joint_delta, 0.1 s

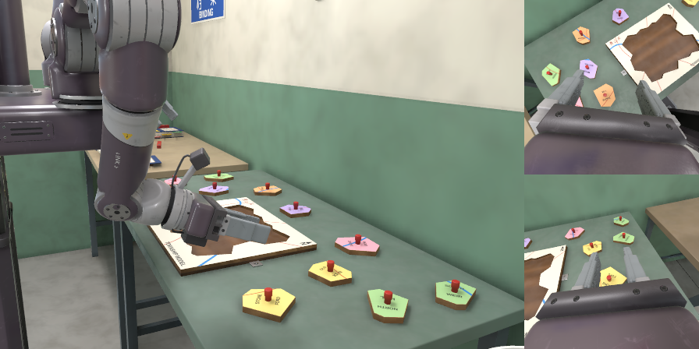R joints 87 62 36 117 -70 -80 142, 276 -389 161, 93 -14 -34, -12 -99 6, 43. L joints 58 20 31 124 81 44 -4, 317 317 253, 55 -40 -73, -69 -71 -13, 94. Torso joints 837. Base. Camera -36 -1005 431, 45 86 -25, 89 -46 2

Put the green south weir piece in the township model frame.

R350450492532678492522500 L500500500500499500500500 B500500500
